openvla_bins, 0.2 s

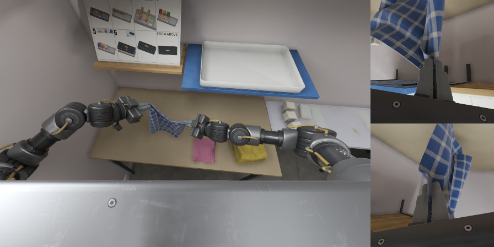R 6 -2 745, -66 -18 73, -38 92 -11, 2. L -177 -80 658, 55 -24 80, -63 -75 21, 2. Base. Head 0 60. Camera 1620, 0 -50 -87

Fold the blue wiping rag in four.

137 128 119 129 141 122 0 125 128 131 146 111 134 11 128 128 128 128 128
